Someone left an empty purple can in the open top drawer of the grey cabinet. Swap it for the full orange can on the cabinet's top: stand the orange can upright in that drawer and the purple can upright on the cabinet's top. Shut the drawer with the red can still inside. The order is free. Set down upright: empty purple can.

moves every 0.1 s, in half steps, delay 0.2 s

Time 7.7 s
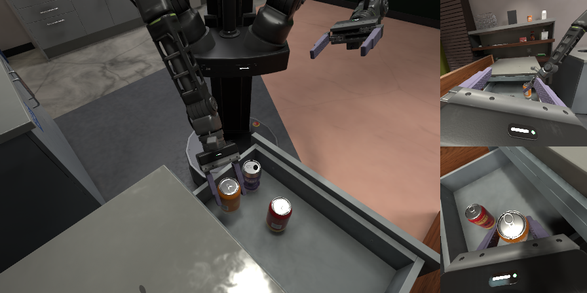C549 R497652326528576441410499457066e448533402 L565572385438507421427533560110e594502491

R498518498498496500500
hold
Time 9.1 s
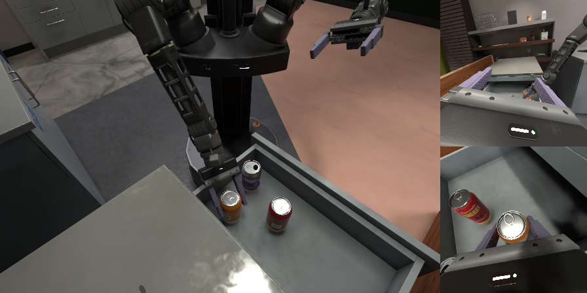C549 R497664325530576442411500454078e446542400 L565572385438507422427533560110e594502491

hold
hold
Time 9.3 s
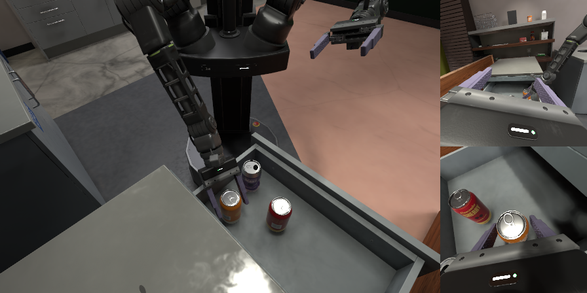C549 R497664325530576442411500454082e446542400 L565572385438507422427533560110e594502491

R492482513498500500514
R484462528
R476442545500498498500e473438523
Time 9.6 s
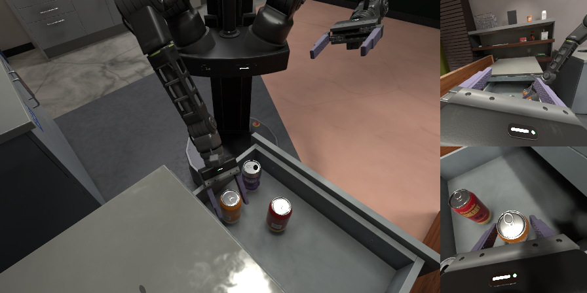C549 R497662326530575442411500454082e445540400 L565572385438507422427533560110e594502491

R473430555e470424533
R478428564500498500500
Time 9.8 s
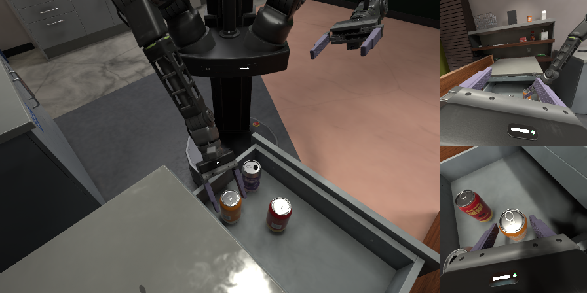C549 R494656331531575441411500454082e442533403 L565572385438507422427533560110e594502491

R490434569
R513454576502498500500
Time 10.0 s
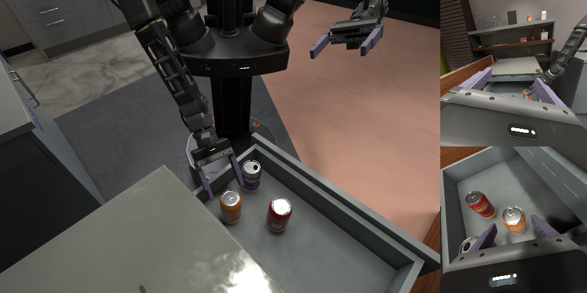C549 R492648338531575442412500453096e439525407 L565572385438507422427533560110e594502491

R534474583
R548492582500498500500
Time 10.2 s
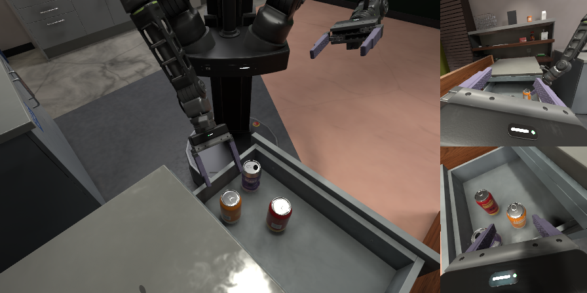C549 R493643346531575442412500453096e438518411 L564572385438507422427534560110e594502491

R555506577
R551512563500498500500e547502496
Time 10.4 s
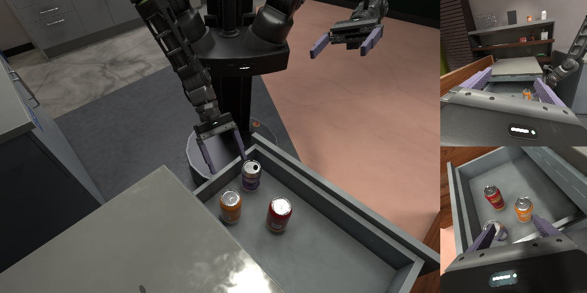C549 R498642355532575442412500452096e441516412 L565572385438507422427533560110e594502491

R542512549
R528508536
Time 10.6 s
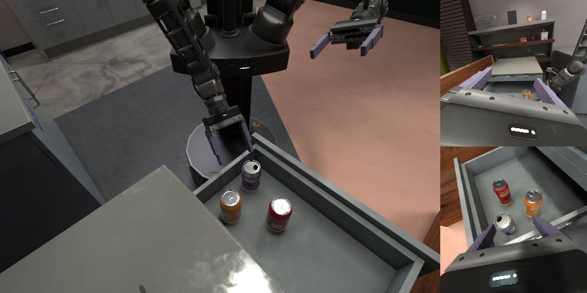C549 R504643362532575442413500451096e446516412 L565572385438507422427533560110e594502491

R517506522
R509502511
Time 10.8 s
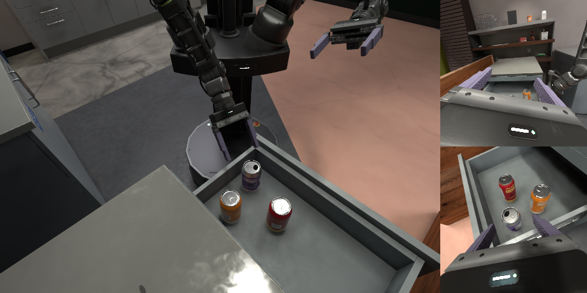C549 R508644366532575442413500451096e450517411 L565572385438507422427533560110e594502491

hold
hold
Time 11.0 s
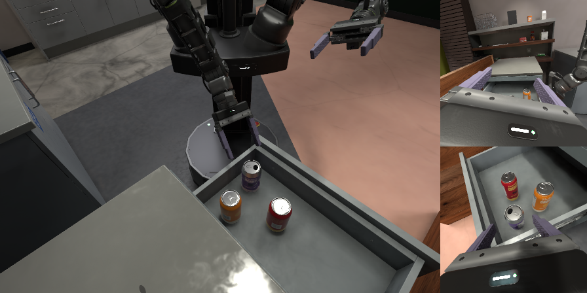C549 R509645367532575442413500451096e451517411 L565572385438507422427533560110e594502491

hold
R503516488
R509532475
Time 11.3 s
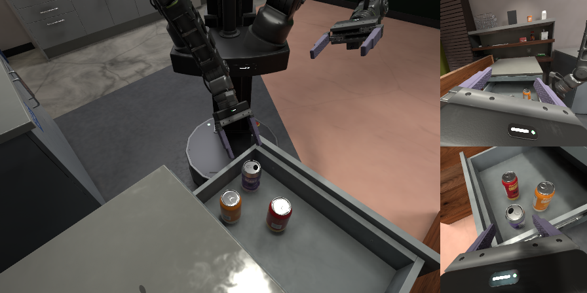C549 R509645367532575442413500451096e451517411 L565572385438507422427533560110e594502491

R514546465
R517552460
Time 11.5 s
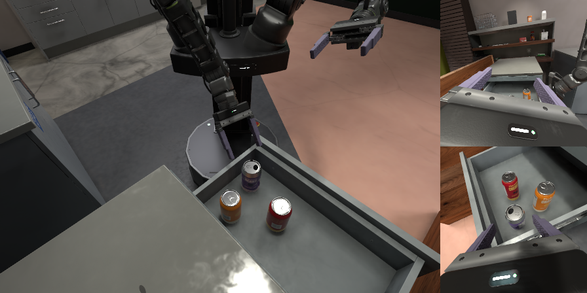C549 R510647365532575443413500451096e452521408 L565572385438507421427534560110e594502491

R517554460
R515550463500500500465e521550480
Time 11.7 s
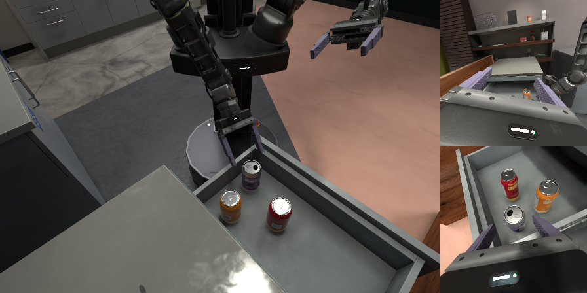C549 R512653361532575443413500451096e454527405 L565572385438507421427533560110e594502491

R512538471e518536488
R508524481e511526491
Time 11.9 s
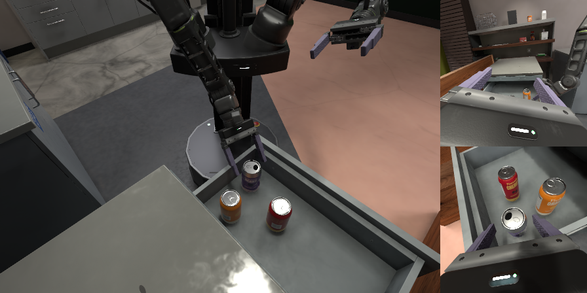C549 R514659356532575443413500451096e456533403 L565572385439507421427533560110e594502491

R503510492
hold
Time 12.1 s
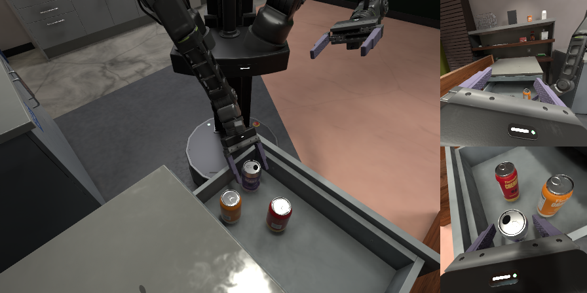C549 R515663353532575443413500451096e458536402 L565572385438507421427533560110e594502491

hold
hold
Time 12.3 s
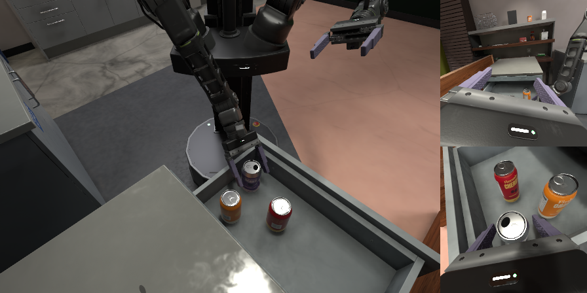C549 R516664353532575443413500451085e458537402 L565572385438507421427533560110e594502491

hold
hold
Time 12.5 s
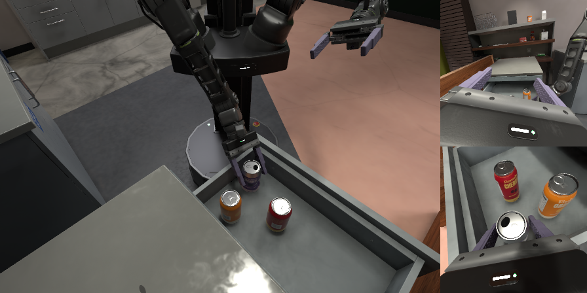C549 R516664353532575443413500451067e458537402 L565572385438507422427533560110e594502491

R494476497500502500500
R491450493500504500500
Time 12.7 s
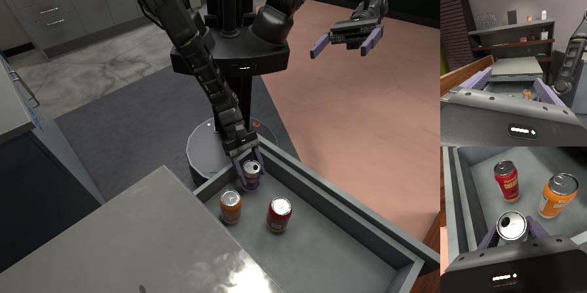C549 R516664353532575443413500451065e458537402 L565572385438507422427533560110e594502491

R486424486500508500500
R478408481500510500500e495418540
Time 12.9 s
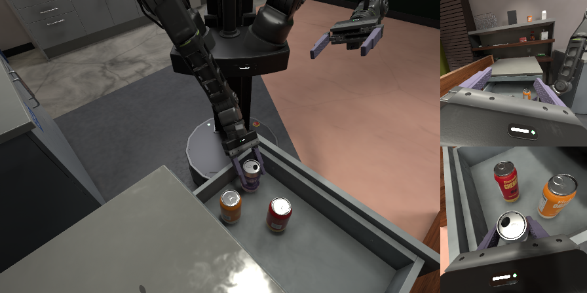C549 R515660352532575442412500452065e457532403 L565572385438507422427533560110e594502491

R473398477500510500500e496414550
R467398472500512500500
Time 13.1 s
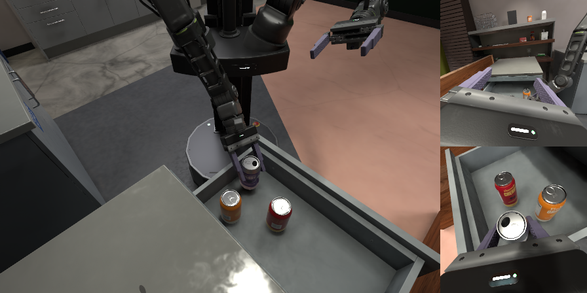C549 R513651350530575441411500455065e456523407 L565572385438507422427533560110e594502491

R463400469500512500500
R460400465500512502500
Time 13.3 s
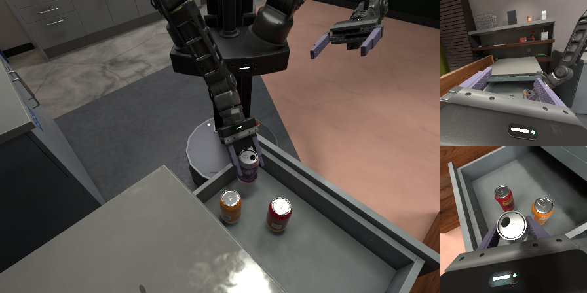C549 R510640348528575440409500458065e455514413 L565572385438507422427533560110e594502491

R456404460500512502500
R455408456500512500500
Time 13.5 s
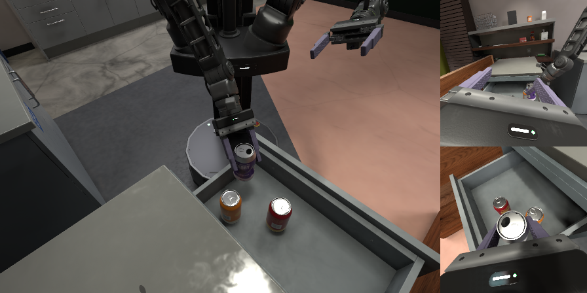C549 R506629344525575439407500463065e454507420 L565572385438507422427533560110e594502491

R451414452500512500500
R448418447500512500500
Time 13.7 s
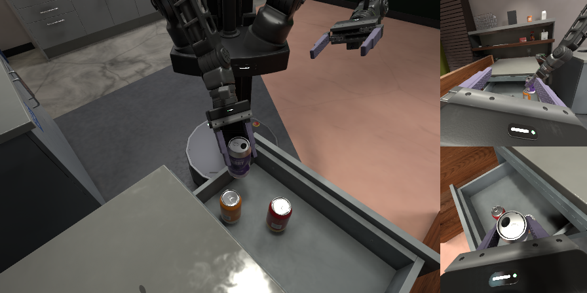C549 R501619339522575438406500467065e455501426 L565572385438507422427533560110e594502491

R443426439500512500500
R440436430500512502500e576508519
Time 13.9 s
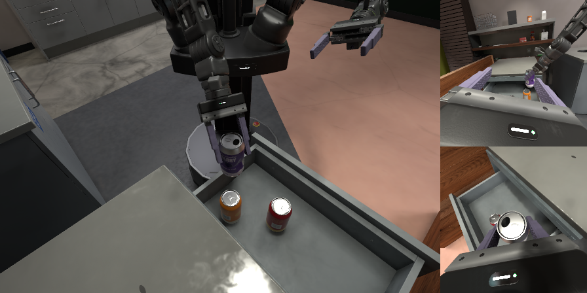C549 R496610334520576437404501471065e461497432 L565572385438507422427533560110e594502491

R437452422498512502500e550522490
R430470415498512502500e528534467
